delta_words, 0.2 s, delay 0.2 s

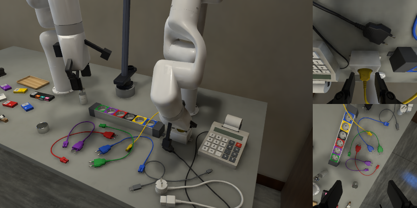R -239 333 655, 4 100 -1, -2 -1 -100, 89. L 91 531 670, 26 81 52, -90 1 44, 43. Camera 1390, 0 55 84, 100 0 0

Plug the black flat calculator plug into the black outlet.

R right 0 L left 13 up 52 near 32 tipnear 4 cw 8 tipleft 3
